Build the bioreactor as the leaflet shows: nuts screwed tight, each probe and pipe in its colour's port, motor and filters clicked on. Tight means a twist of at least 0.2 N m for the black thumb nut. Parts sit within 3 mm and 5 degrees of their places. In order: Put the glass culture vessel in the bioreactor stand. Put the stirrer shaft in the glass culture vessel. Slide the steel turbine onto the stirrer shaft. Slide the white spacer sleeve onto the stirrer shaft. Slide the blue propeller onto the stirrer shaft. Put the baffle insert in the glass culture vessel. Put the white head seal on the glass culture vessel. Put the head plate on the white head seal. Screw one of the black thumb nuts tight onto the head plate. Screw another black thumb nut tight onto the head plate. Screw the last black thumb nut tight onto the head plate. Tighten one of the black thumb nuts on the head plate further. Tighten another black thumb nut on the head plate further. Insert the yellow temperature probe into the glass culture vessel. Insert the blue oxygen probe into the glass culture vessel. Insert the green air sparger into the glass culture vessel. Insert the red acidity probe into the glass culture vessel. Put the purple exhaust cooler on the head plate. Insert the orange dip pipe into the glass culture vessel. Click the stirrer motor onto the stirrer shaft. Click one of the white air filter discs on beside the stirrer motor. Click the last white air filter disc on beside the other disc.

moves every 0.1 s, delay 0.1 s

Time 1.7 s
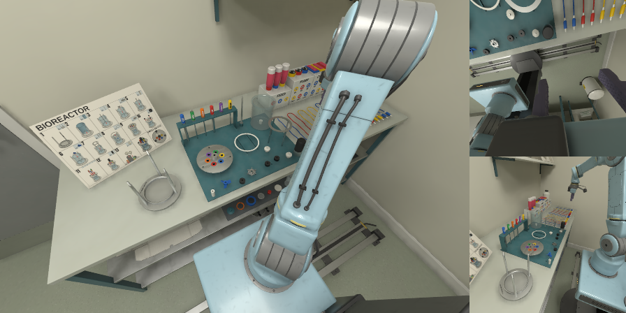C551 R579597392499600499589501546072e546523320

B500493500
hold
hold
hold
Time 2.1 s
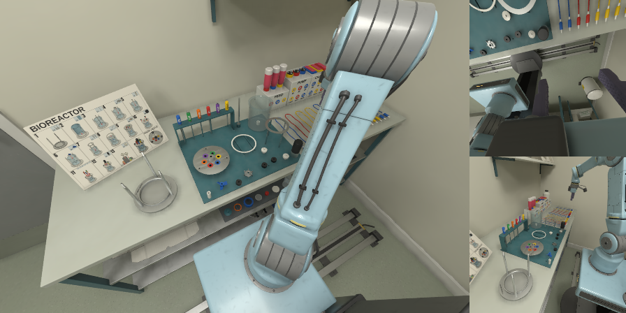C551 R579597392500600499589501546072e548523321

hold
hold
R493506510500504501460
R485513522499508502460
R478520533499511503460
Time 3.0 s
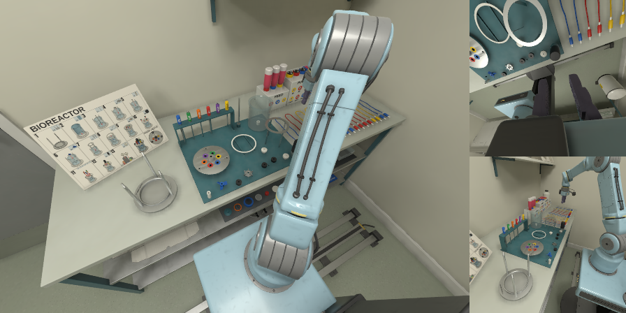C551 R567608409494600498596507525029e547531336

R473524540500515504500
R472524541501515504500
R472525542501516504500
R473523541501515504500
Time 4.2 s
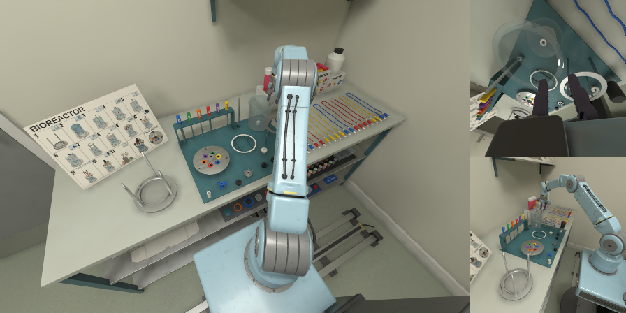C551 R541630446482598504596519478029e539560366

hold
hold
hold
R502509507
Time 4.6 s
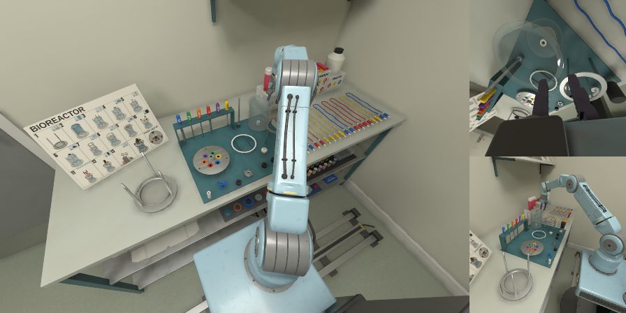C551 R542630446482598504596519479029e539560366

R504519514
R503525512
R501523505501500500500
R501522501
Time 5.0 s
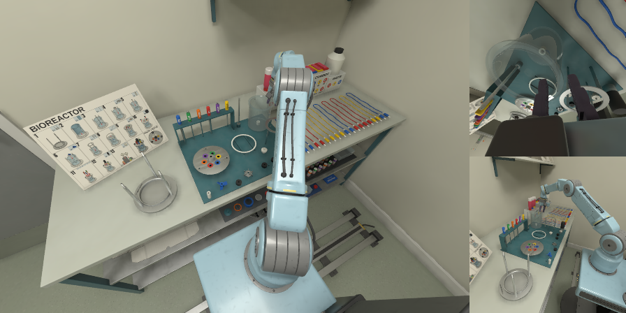C551 R542638450482598504596519479029e540567370

R502521501
R504514499
R506507498
R505503499
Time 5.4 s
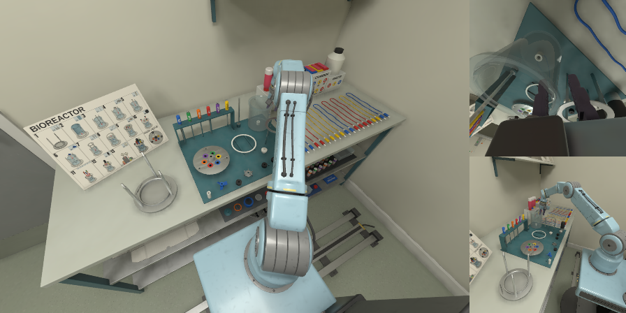C551 R544645450482598505596519479029e541570371

hold
hold
R501501500500500500470
hold
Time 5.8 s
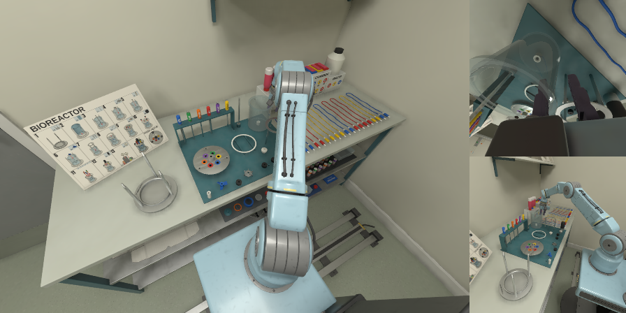C551 R545645450482598505596519479029e542570371

hold
hold
hold
hold
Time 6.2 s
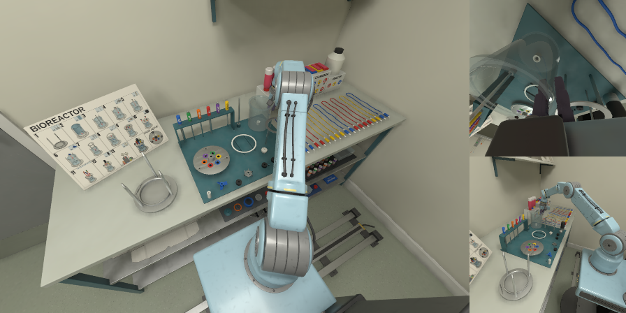C551 R545645450482598505596519479010e542570371

hold
hold
R500486500
R500470499
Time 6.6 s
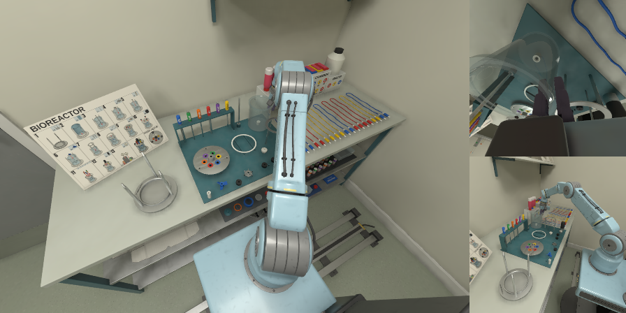C551 R545645450482598504596518479010e542570371

R499451500
R499442499
R495442494
R490447485501498501500
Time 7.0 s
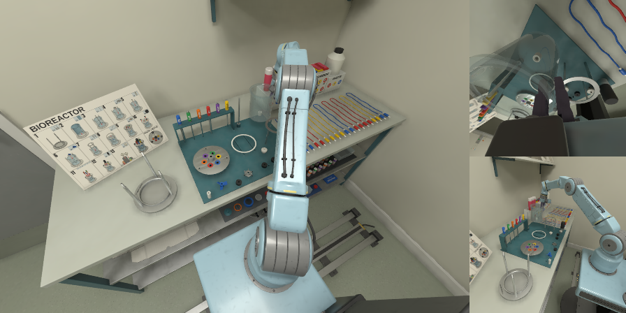C551 R545625449483598504596518479010e541564368

R482462472501493501500
R476477462500488501500
R470485455500486501500
R469489454500487501500
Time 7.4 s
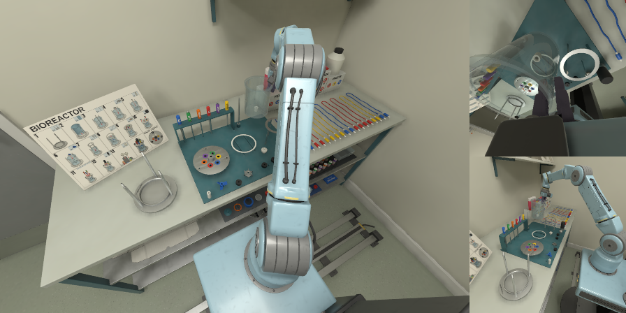C551 R536611436483598502598518491010e537548357

R467490453500487501500
R466490454500486502500
R465491457500486502500
R464490457500486501500
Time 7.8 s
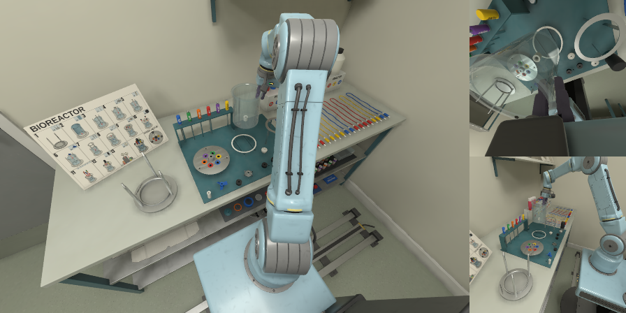C551 R522608416482598498598518512010e532533341

R462490458500487501500
R460490459500486501500
R459490462499486501500
R458490464499487501500
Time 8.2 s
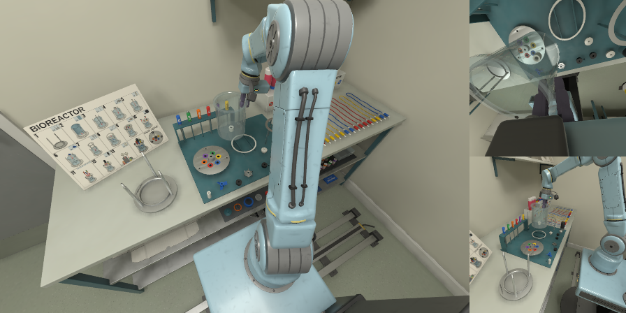C551 R506605398483598495593518532010e527524327

R456491466500487501500
R454490466500486501500
R453490469499486501500
R453491471499487501500
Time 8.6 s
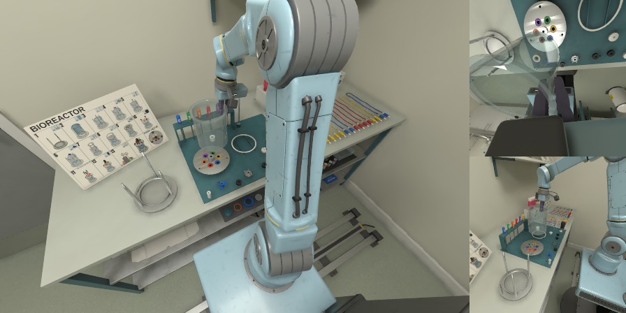C551 R487601383485598492585517550010e523520317

R452491472499487501500
R451491473500487502500
R451491475500487502500
R451490475499487501500
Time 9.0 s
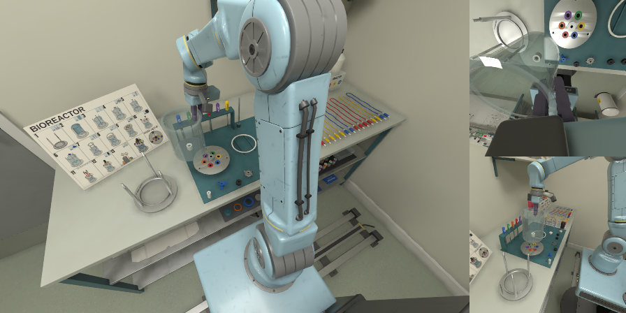C551 R466598371486598489573518566010e517519313

R460492480499490500500
R473495487499493501500
R487496493
R496497498499499501500
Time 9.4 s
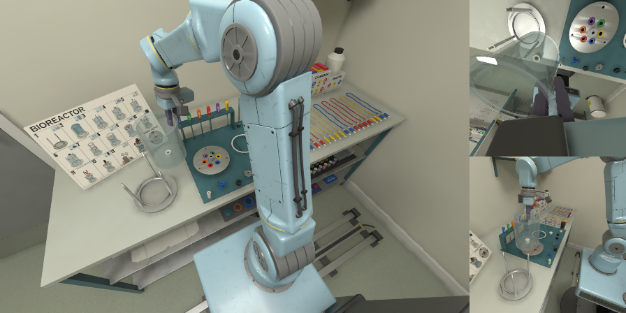C551 R451596363488598487563518576010e512520313

hold
hold
R500499500499500501500
hold
hold
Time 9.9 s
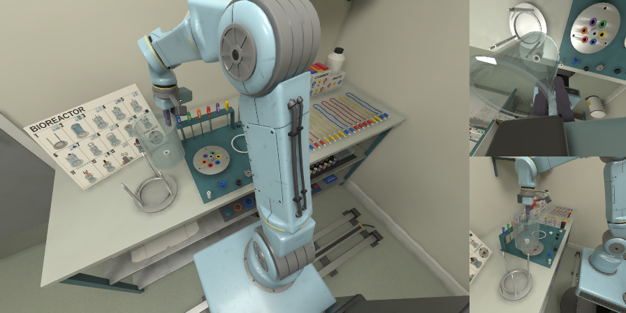C551 R450596362488598486563518576010e511521314

hold
R489497495499500501500
R477497490
R466497486
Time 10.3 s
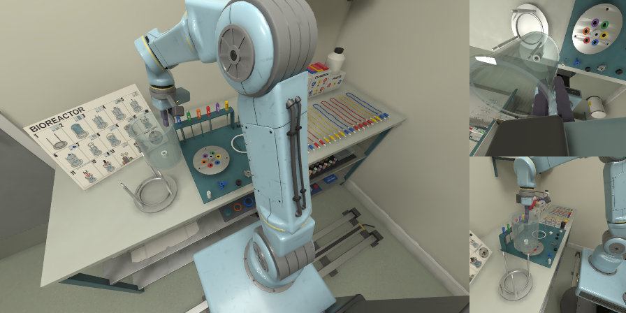C551 R447595361487598486563519576010e510521314

R461497485
R459499484
R462506484499500502500
R476523490
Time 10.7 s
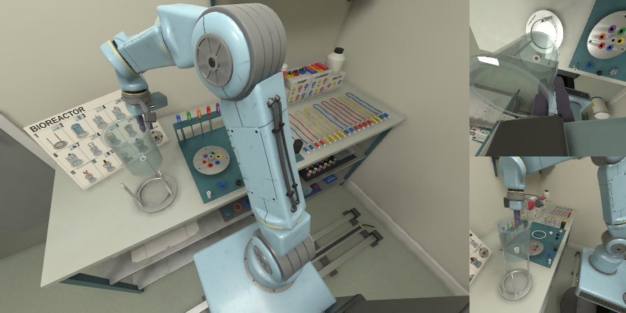C551 R431596355488598486563518576010e503523316

R491540497
R500549501
R501550500e491513519
R501548499e490514520
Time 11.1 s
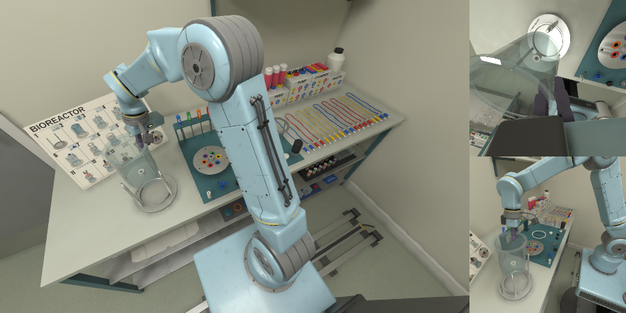C551 R426614353486598487563519575010e497527320

R501545500
R501534500
R502524500
R501511500
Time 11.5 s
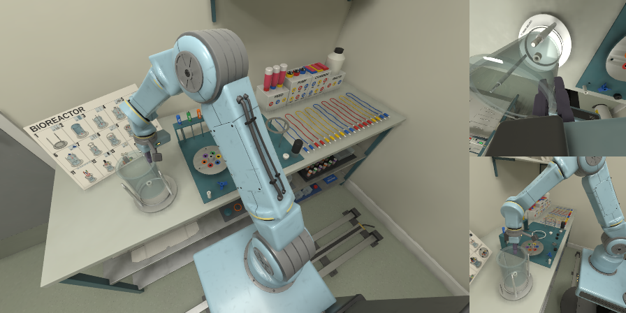C551 R426632353487598486563519575010e492533327

R501502500
hold
hold
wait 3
R500503500
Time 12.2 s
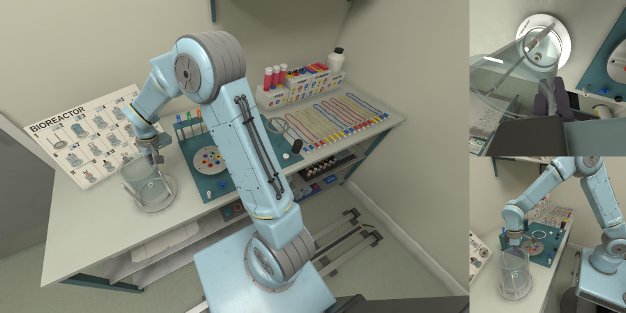C551 R427634353487598486563519576010e491534329

R500509500499499500500
R500512500
R500512500
R500510500
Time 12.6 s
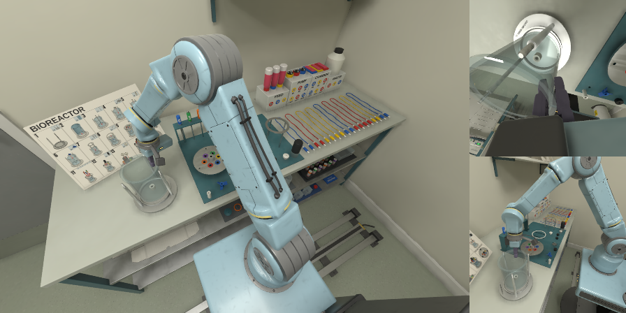C551 R427638353488598486562519576010e489536330

R500508500
R500507500
R500506500
hold
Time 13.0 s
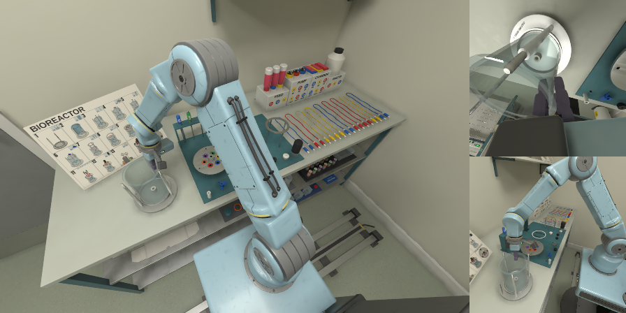C551 R426642353487598486562519576010e488538332

hold
hold
hold
R500500500500500500517
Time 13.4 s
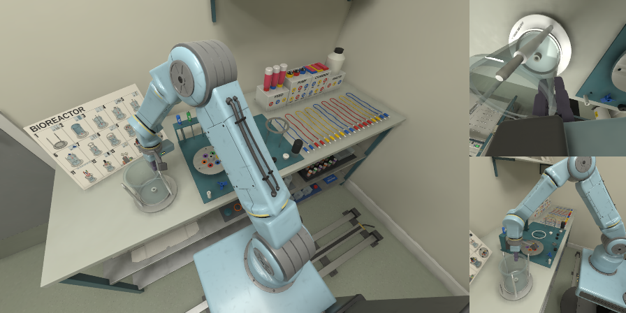C551 R426643353487598486562519576010e487539332

hold
hold
hold
hold
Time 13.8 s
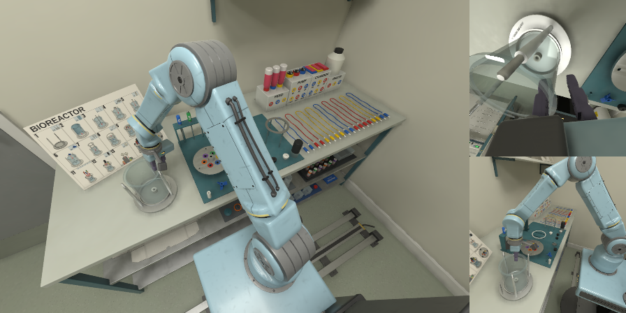C551 R426643353487598486562518576027e487539332

R499500497
R497499496
R497499497
R499499499
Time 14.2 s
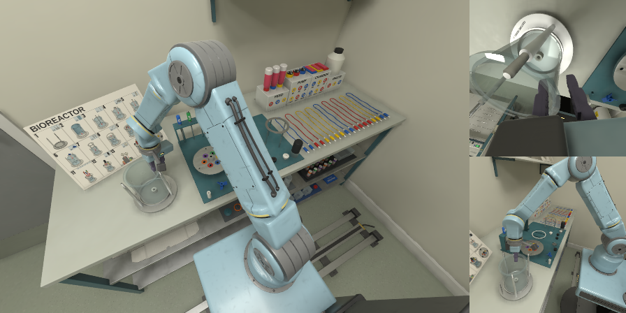C551 R425643352487598486562519576027e487538332

hold
hold
R500486500
R501471501500500500495
R507460507501501500500
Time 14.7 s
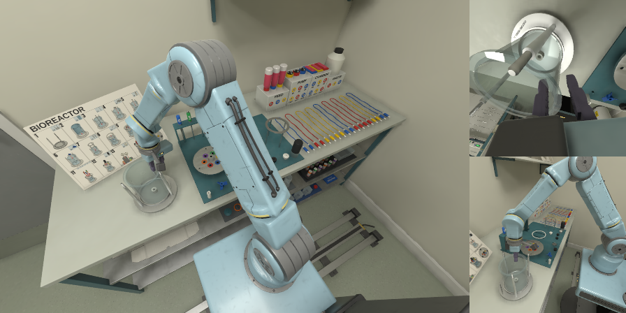C551 R426641352487598486562519576027e488537331

R514460517501502499500
R525473528501503499500
R533487537501505498500
R537496543501506498500
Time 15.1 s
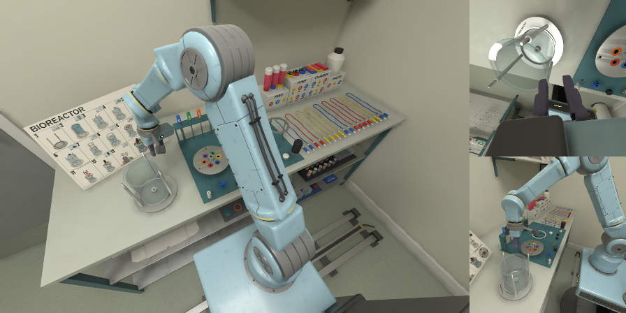C551 R431625359488599488564517575022e495531327

R536499543501505498500
R537499543502505498500
R538499542502506498500
R537498542502506498500
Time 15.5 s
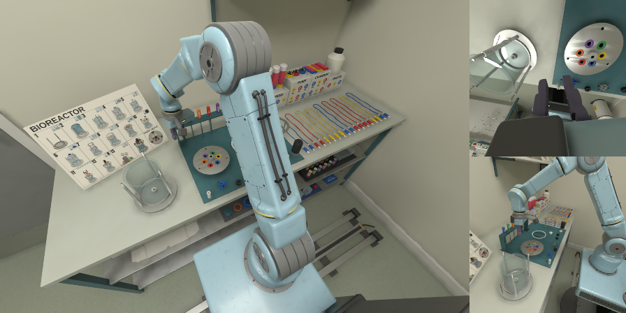C551 R447624378490599491571514569022e502532332

R537498542502505498500
R536498542501505498500
R537499542501506498500
R537499542502506498500
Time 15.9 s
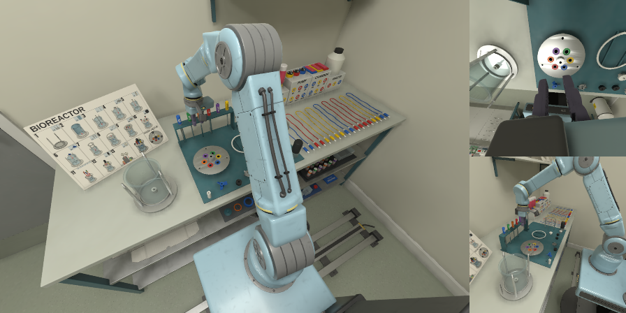C551 R463623396492599494577510563022e507535339

R538498542502505497500
R537498542502505497500
R537499543501506498500
R537498543501506498500
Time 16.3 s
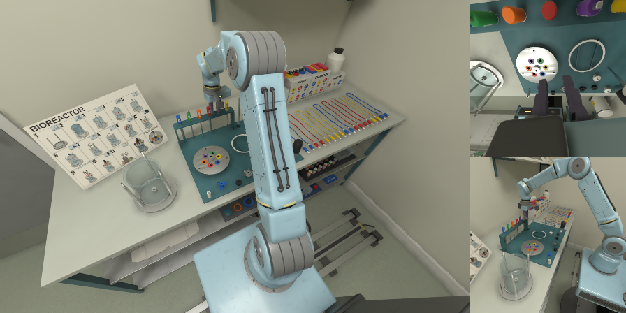C551 R479623415495600497582506557022e512540347

R538498543502505498500
R536499541502505498500
R535499539501505498500
R527499531501504498500
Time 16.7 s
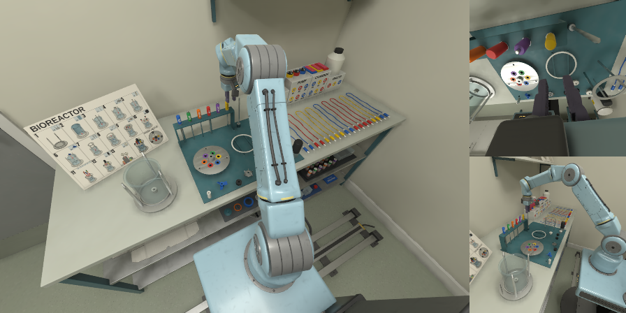C551 R495622434498600499586502550022e516550358

R519499522501503499500
R510499511
hold
hold
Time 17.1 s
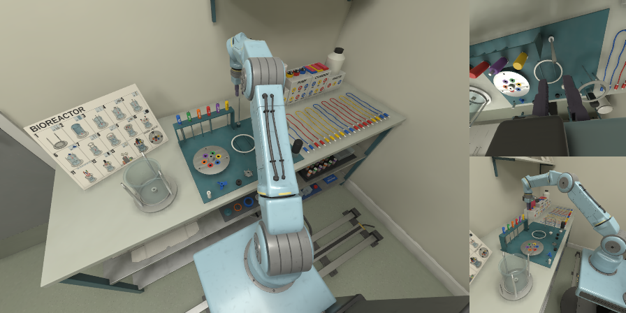C551 R504622444499600500589501546022e518558364

hold
hold
hold
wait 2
R499508506
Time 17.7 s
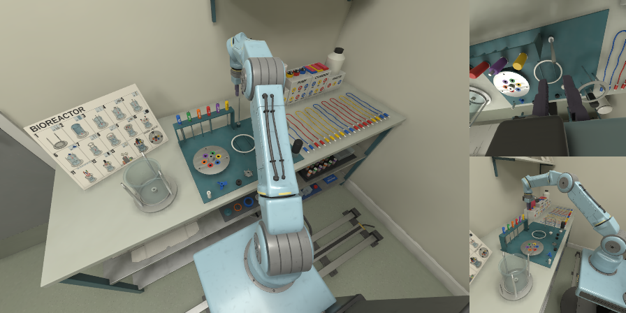C551 R504621444499600500589500546022e518558364

R498516511500501499500
R498522511
R498521506500500500500
R500520503
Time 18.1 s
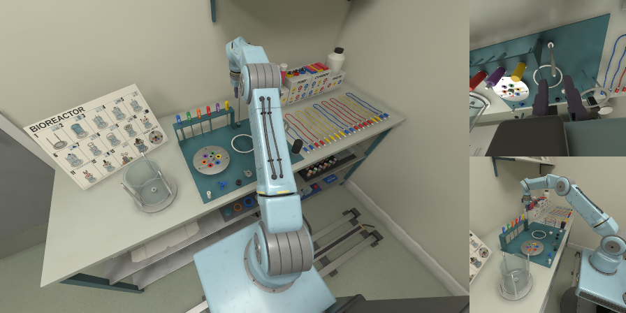C551 R503627447500600500589500546022e517564367

R500521501
R500519500
R500518500
R503513501
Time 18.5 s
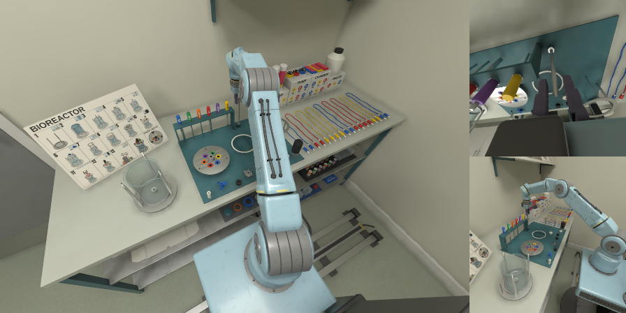C551 R503636448500600500589500546022e517567370

R505507502
hold
hold
R500500500500500500478
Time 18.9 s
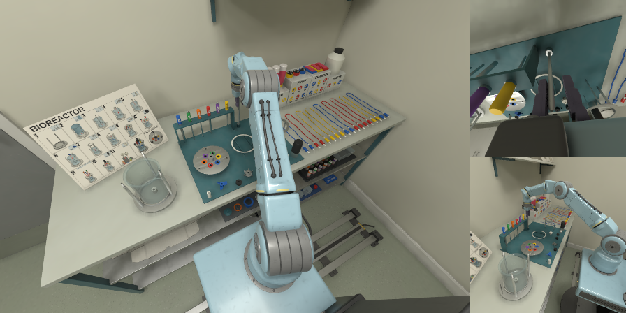C551 R504640449500600500589500546022e518569370

R500500500
hold
hold
hold
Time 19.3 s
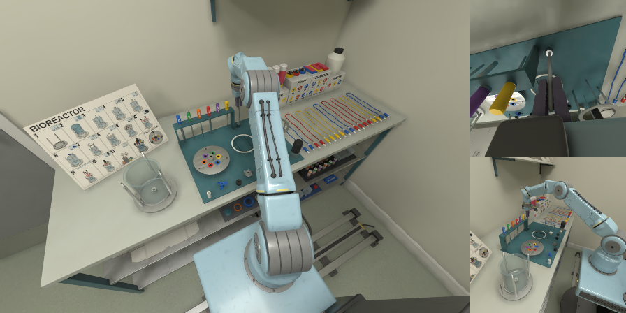C551 R504640449500600500589500546007e518569370

hold
hold
hold
R500485500
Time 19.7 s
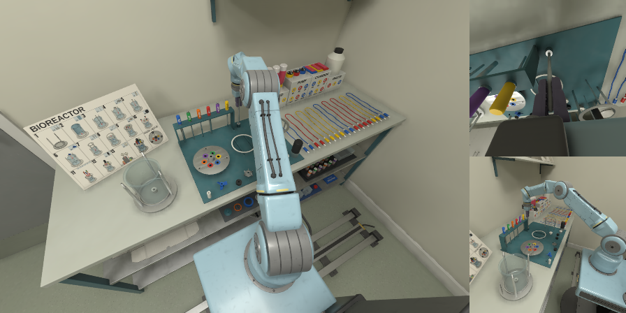C551 R504640449500600500589500546006e518569370

R500471498
R501463485
R502466471
R502473459e509451466
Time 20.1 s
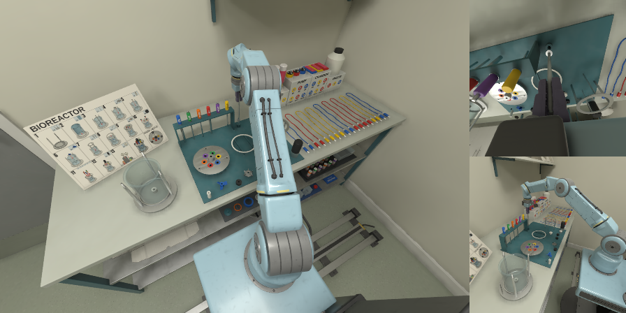C551 R504630446500600500589500546006e518563367

R502484454
R502490451
R500488447
R495486446
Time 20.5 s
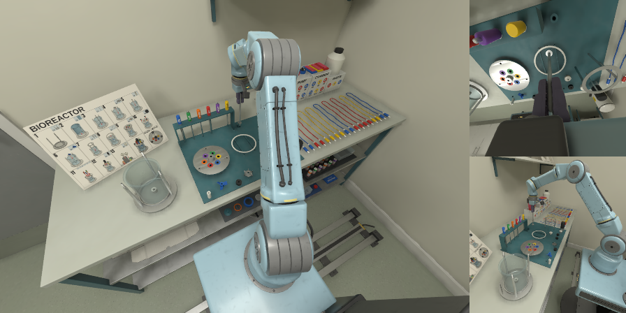C551 R506622427500600500589500546006e522542351

R487486448500501500500
R478485452
R471484456
R466483458
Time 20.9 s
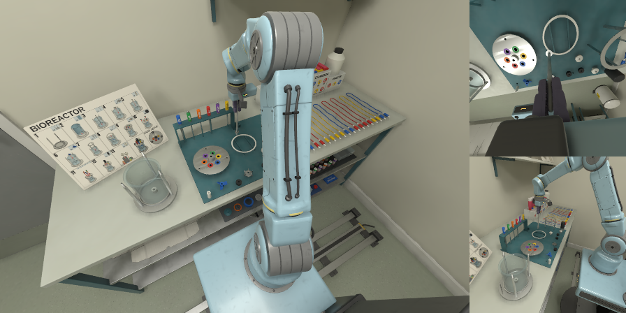C551 R501615404500600501589500545006e521528333

R464484462
R461484465
R458484465
R456484467500501500500
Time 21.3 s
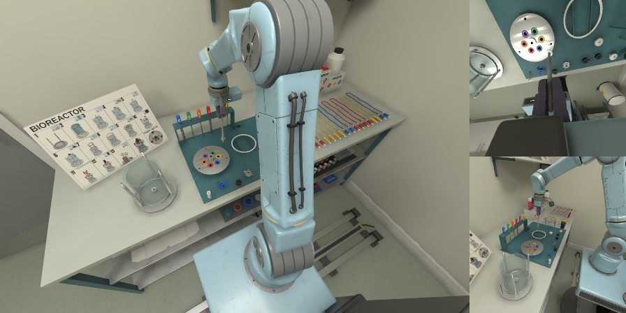C551 R485608387500600501589500545006e517522320

R456484469
R455484470
R456484471
R455485472
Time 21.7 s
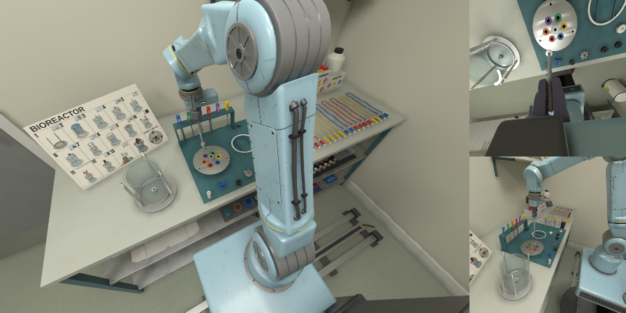C551 R466601373500600501590499544006e513520312

R453486473
R452488472
R453491473499501500500
R453494473
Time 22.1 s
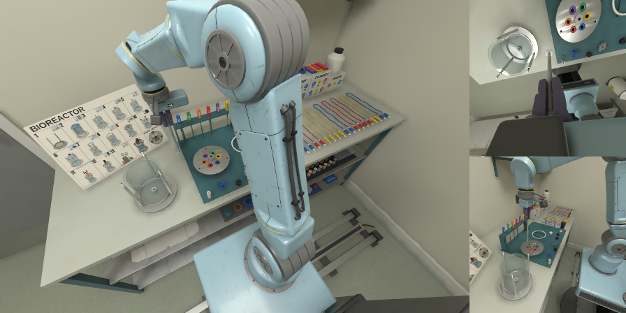C551 R446595360501600501590499544006e506520310

R452497473500500501500
R453506473
R458518476
R472534485
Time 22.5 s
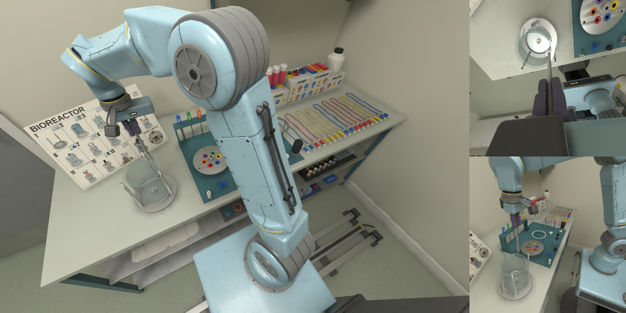C551 R426594348500600501590499543006e496524311

R487547493
R496555498
R499555500e486513516
R500545500
